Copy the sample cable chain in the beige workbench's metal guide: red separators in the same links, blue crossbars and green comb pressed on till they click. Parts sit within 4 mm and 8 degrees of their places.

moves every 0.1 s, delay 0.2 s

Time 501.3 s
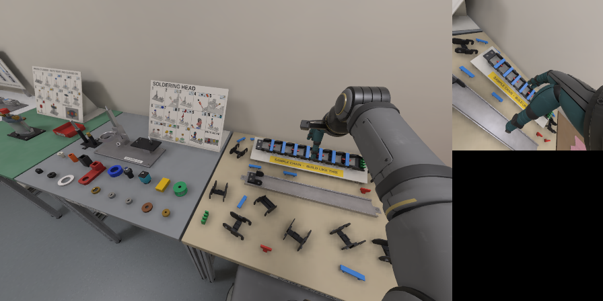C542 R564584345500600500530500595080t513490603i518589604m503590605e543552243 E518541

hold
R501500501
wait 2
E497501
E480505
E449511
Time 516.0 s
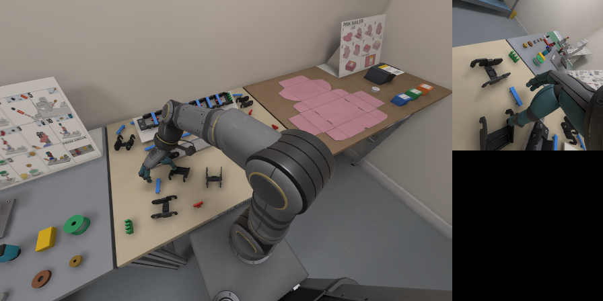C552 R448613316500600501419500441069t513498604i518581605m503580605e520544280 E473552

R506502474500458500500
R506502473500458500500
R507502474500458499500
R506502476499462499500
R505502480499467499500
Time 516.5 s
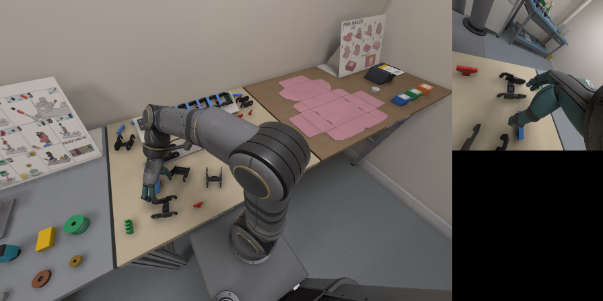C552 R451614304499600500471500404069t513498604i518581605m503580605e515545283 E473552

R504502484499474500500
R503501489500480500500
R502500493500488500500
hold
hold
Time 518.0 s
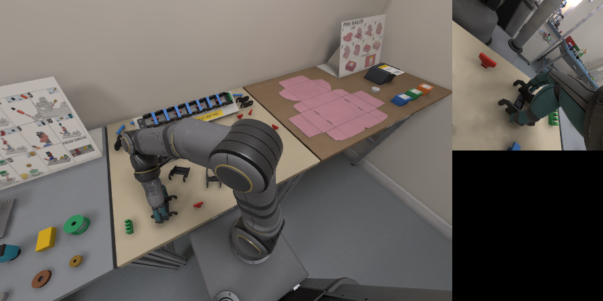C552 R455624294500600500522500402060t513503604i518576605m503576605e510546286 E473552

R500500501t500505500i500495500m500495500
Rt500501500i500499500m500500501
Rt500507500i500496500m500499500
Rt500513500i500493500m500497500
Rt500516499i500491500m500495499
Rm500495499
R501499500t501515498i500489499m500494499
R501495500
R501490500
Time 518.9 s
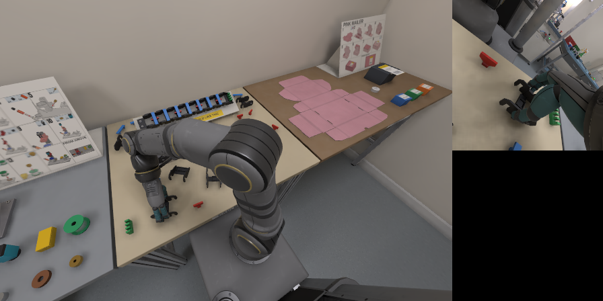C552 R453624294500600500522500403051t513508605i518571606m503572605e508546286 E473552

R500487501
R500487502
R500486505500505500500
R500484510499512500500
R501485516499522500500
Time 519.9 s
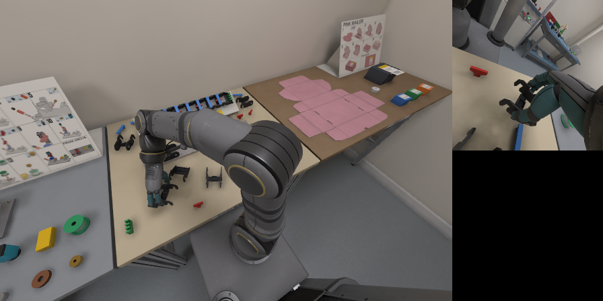C552 R455614302500600499483499401051t513507604i518570605m503571605e515545284 E473552

R501492530499542501500
R501495530499542501500
R501497530499542501500
R501497530499542501500
R501497530499542501500
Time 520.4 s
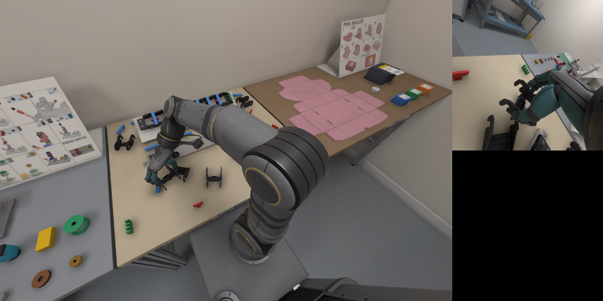C552 R453611315498600497428496430051t513507604i518570605m503571605e520544280 E473552

R501498530500542502500
R501499530500542502500
R500499529500542502500
R500499529500542502500
R500499529501542501500
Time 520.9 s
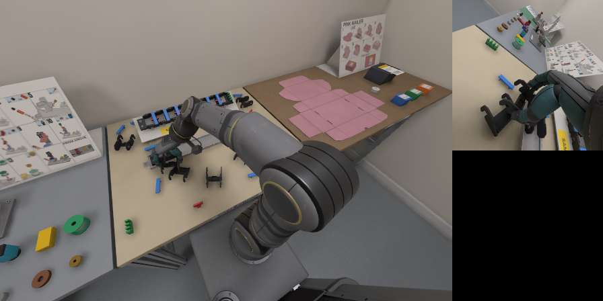C552 R453610328494600498401494487051t513507604i518570605m503571605e525544274 E473552

R501500529501542501500
R500500529502542501500
R500501529502542501500
R499501529502541501500
R499502526502538502500
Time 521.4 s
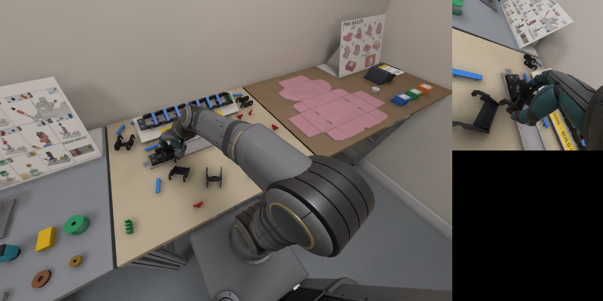C552 R453611340493600503413493549051t513507604i518570605m503571605e526545269 E473552

R498502523502533501500t502516499i499491499
R499504518502526501500
R499506514501520500500
R500505509501512500500
hold
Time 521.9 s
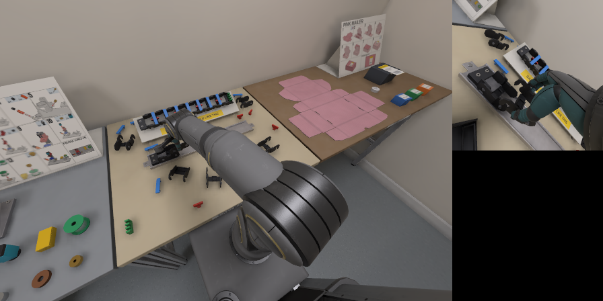C552 R453612350494599508448490585051t514507604i517571605m503571605e519545267 E473552

hold
hold
hold
R500500500500499499500
R500501500501498497500
R500502500t499516499m501494499
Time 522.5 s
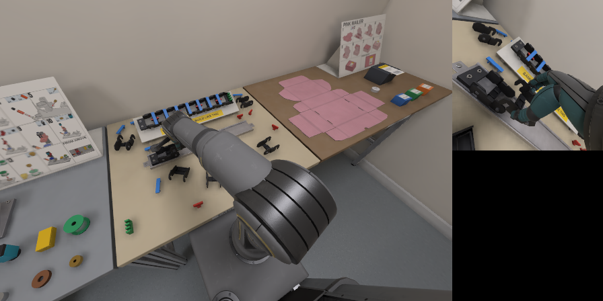C552 R453613352495599509454489588051t514507605i517571605m503571605e516545267 E473552

R501504500
R501504500
R501504501
R500504502
R499504503
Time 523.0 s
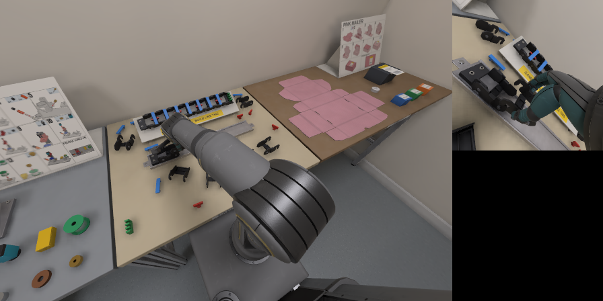C552 R455614352498599510453490588051t513507605i517571605m504571605e518545267 E473552

R499504503497499499500
R499505503495499497500
R499509503493500496500
R500513502493500496500
R500514502495500497500
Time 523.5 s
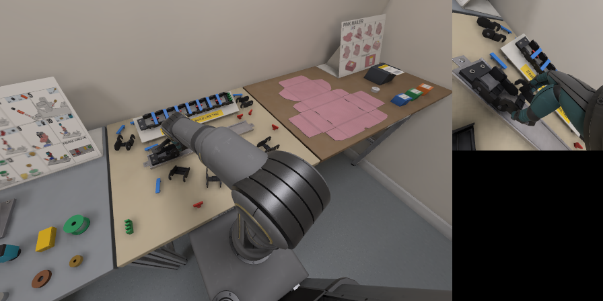C552 R453616352500600507452494587051t513507605i517571605m504571605e516545270 E473552

R500513501497500499500
R500511501
R500509500
R500506500
R500504501
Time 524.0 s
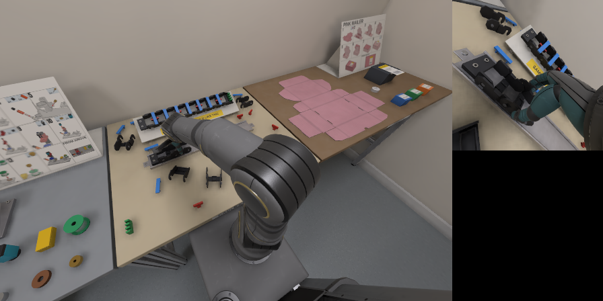C552 R453621353502600501452500588051t513507605i517571605m504571605e516545277 E473552

hold
hold
hold
hold
Rt501512499i500492500m500496500
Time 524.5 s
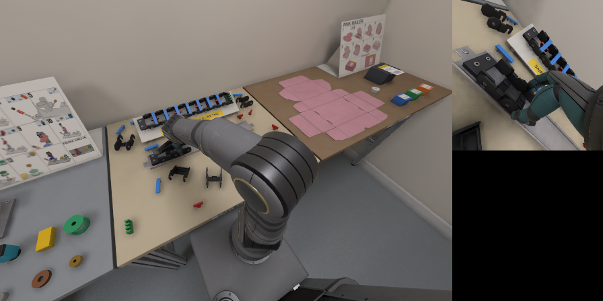C552 R452623353502600501452500588051t513507605i517571605m504571605e516545278 E473552

Rt500504500i500497500m500499500
Rt500499500i500501500m500501500
Rt500499500i500501500m500501500
Rt500498500i500502500m500502500
Rt500498500i500502500m500502500
Rt500495500i500505500m500505500
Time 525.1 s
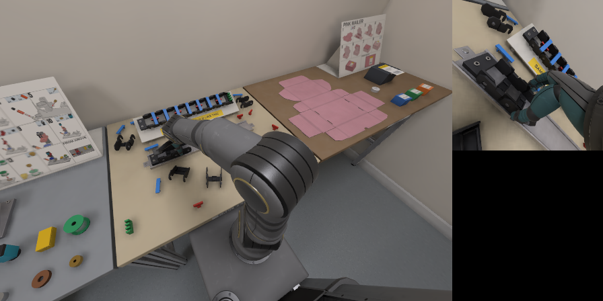C552 R454623353502600501452500588054t513506605i517573605m504573605e517545278 E473552

Rt500496500m500504500
hold
hold
R501499500
R501495500
R500490501
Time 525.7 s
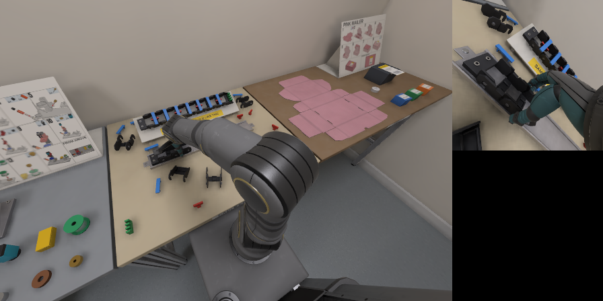C552 R453623353502600501452500588064t513501605i517578605m504577605e516545278 E473552

R500487501
R501486500500501500500t500497500i500503500m500503500
R504484497500506500500
R509483494500514500500
R515486489500524500500e491504468
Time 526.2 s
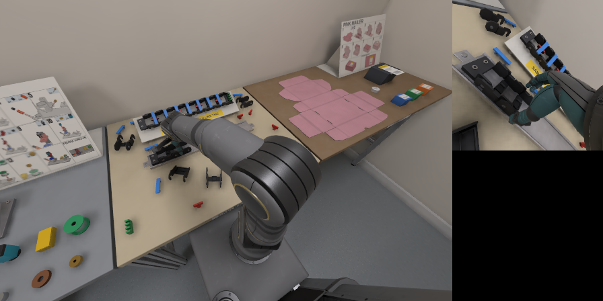C552 R453619352502600501452500588065t513500605i517578605m504578605e516545276 E473552

R521491484499532500500
R525495480499539500500
R528496479500543500500
R529497478500545500500
R529498477500546500500e491509480
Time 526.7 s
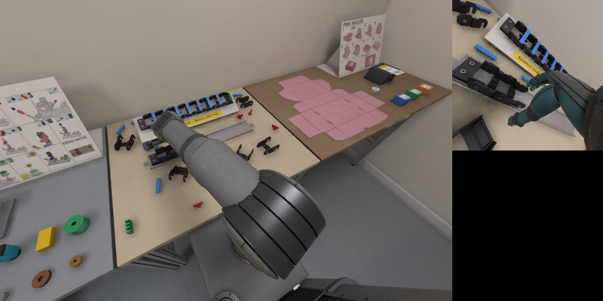C552 R459614347502600500486501599070t513498605i517581605m504580605e512547263 E473552

R529499477500546500500e499503494
R530499477500546500500e501500501
R530499477500546500500e500498504
R530500477500547500500e498498505
R530502478500547499500
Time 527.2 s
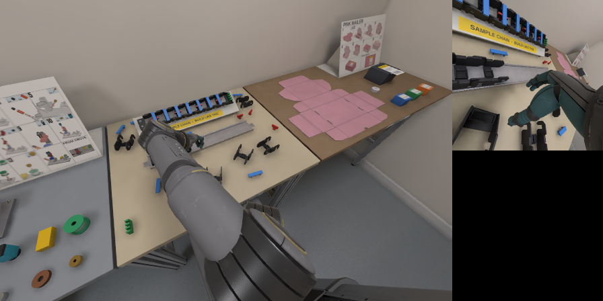C552 R473613337500600499552500585070t513498605i517581605m504580605e510550254 E473552

R529503478499546499500e495500506
R527503479499542499500e498498508
R524503482499537500500
R519503486500529500500
R514502490500522500500
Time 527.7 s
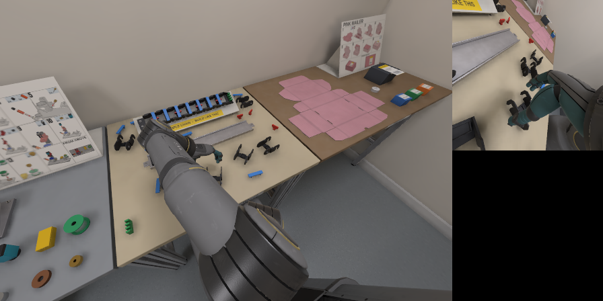C552 R486614327500600500594500533070t513498605i517581605m504580605e509550255 E473552

R508501494499513500500
hold
hold
hold
R501509501
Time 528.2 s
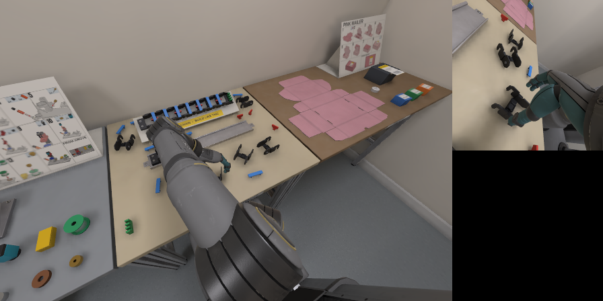C552 R491615323500600500600500503070t513498605i517581605m504580605e508550256 E473552

R501517500
R501522500
R501521501t500502500i500497500m500497500
R500516501t500504500i500495500m500495500
R500512501i500495500m500495500
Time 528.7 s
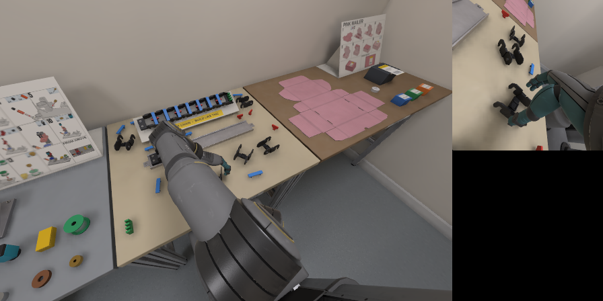C552 R491619322500600499600500503070t513498605i517581605m504580605e507549257 E473552

Rt500504500i500495500m500495500
Rt499504500i500495500m500495500
Ri500495500m500495500
Rt500504500i500495500m500495500
Ri500495500m500495500
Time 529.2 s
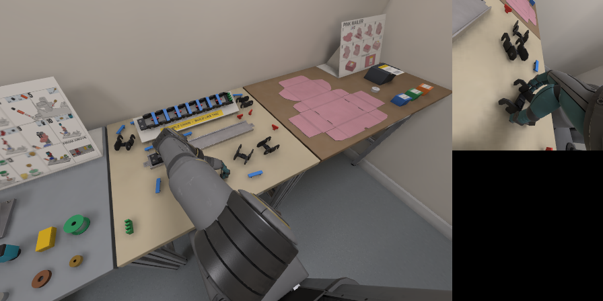C552 R491624323500600499600500503058t513503605i517574605m504573605e507549259 E473552

Rt500499500i500499500m499500500
Rt500506500i500497500m500499500
Rt500513500i500494500m500498500
Rt501517499i500491499m500496499
Rt501515499m500495499
R501495501t501515499i500489499m500493499
R501490501
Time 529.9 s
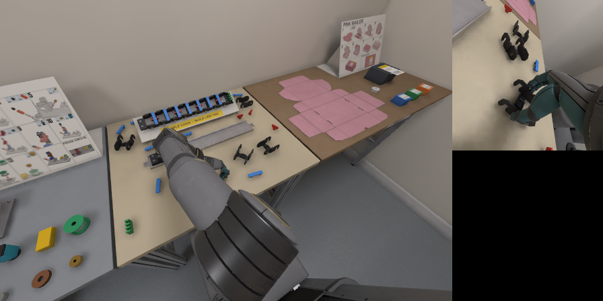C552 R491624323500600500600500503052t513506605i517570605m504571605e507549259 E473552

R500487501t500515499m500494499
R499488501500499499500
R497486505500493499500
R494484509500486499500
R490484515500477499500
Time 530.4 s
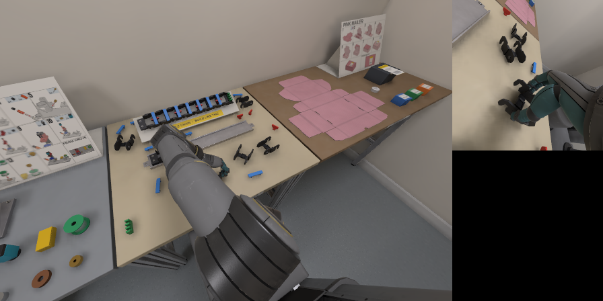C552 R491620323500600500600500503051t513506605i517569605m504570605e507549258 E473552

R486487520501469498500
R483490525501462498500
R481490527501457498500
R480491528501455498500
R480491528502454499500
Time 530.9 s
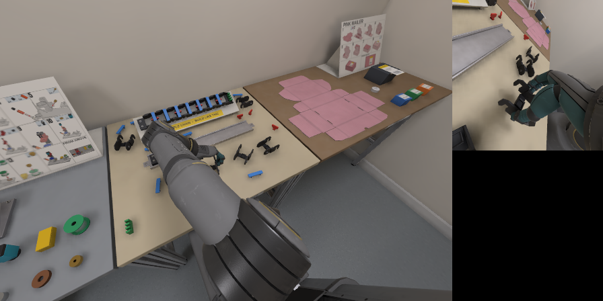C552 R487615329502600501592498538051t513506605i517569605m504570605e510549257 E473552

R480493529502454499500
R480493528502454499500
R480495529502455499500
R481496529503455500500
R481499529503454500500
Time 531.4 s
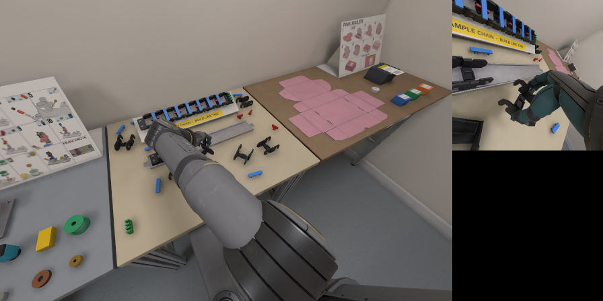C552 R478611341503600504548495588051t513506605i518569605m504570605e515548256 E473552

R481500528503455501500
R483501526503459501500
R485502523502464501500
R489505519502471501500
R492507515502478501500
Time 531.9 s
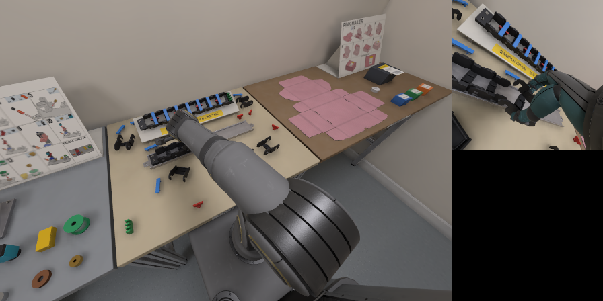C552 R469610353500600508483492598051t513506605i518569605m504570605e522546263 E473552

R495507510
R498504505501494501500
hold
hold
hold
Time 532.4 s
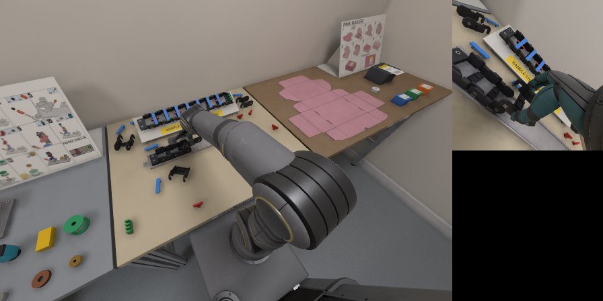C552 R464613358496599509454490588051t513506605i518569605m504570605e522545270 E473552

R501502500499501500500
R501504499
R501505500
R500504500
R500504501
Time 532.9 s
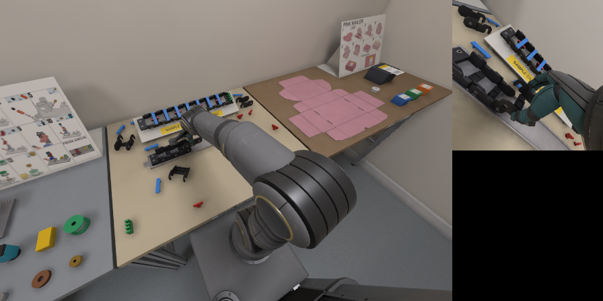C552 R466613358496600509455490589051t513506605i518569605m504570605e524545270 E473552

R499504502499500500500
R499504503497500499500
R499506503495500497500
R499509503493500496500
R499512503493500496500
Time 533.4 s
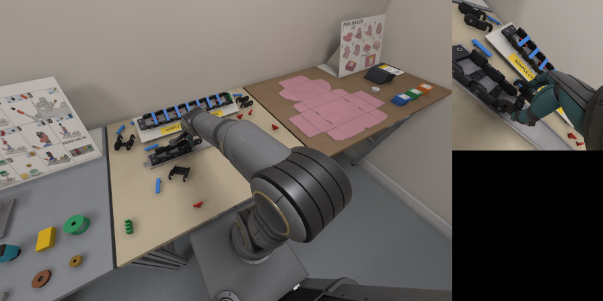C552 R465615358497600507455492589051t513506605i518569605m504570605e523544272 E473552

R500513502
R500513501497500499500
R500511501
R500509501
R500506501
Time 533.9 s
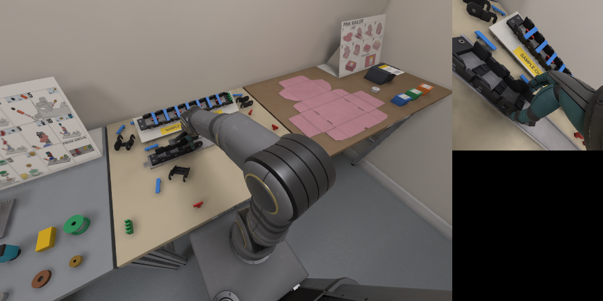C552 R465620359501600499455501589051t513506605i518569605m504570605e521544277 E473552

R500504500
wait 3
Rt500508500i500495500m500497500
Rt501500500i500499500m500499500
Rt500499500i500501500m500501500
Rt500498500i500502500m500502500
Rt500498500i500502500m500502500
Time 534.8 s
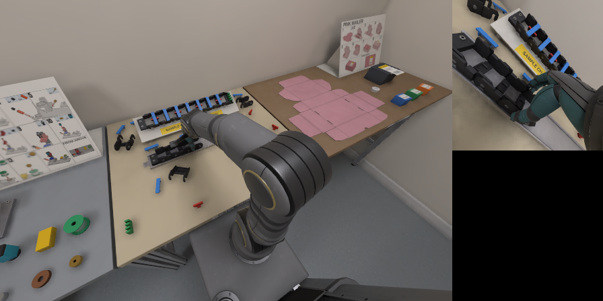C552 R464623359501600499454501589054t513504605i518570605m503571605e519544278 E473552

Rt500497500i500503500m500503500
R500499501t500497500i500506500m500506500
Rt500498500m500505500
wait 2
R501497501
R500492500
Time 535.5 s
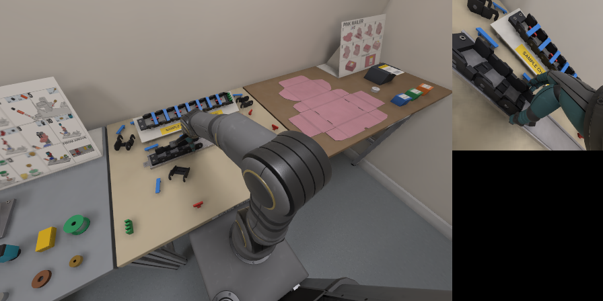C552 R465623359501600499455501589064t512501605i518577605m503577605e521544278 E473552

R500488500
R500487500
R495486501500497500500t500497500i500503500m500503500
R484482502501492499500
R469479503502485498500
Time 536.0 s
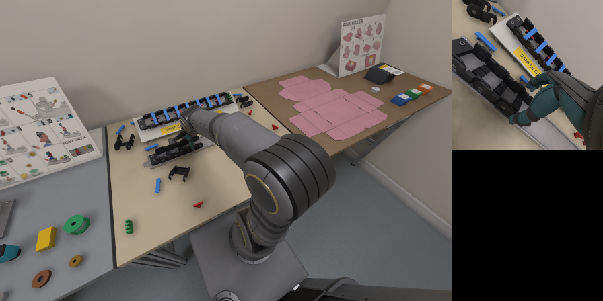C552 R465619359501600499454501589064t512501605i518578605m503578605e521544277 E473552

R453477504502479497500
R440477504503473496500
R431477504504468496500
R427481504505466497500
R425487504505465497500
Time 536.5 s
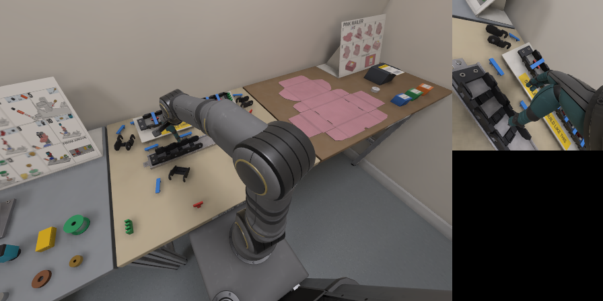C552 R446610360505600503431501573070t512498605i518580605m503580605e517545284 E473552

R424498504506465498500
R424511505506465499500
R428519504506466500500
R436522504505469500500
R447520503505475501500
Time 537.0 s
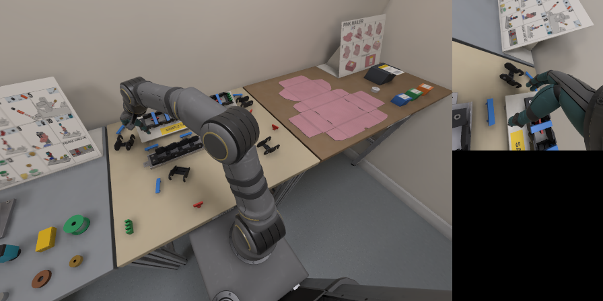C552 R412609361505599514404501528070t512498605i518580605m503580605e501555303 E473552

R459516503504481501500
R473511502503487501500
R486505501
hold
hold
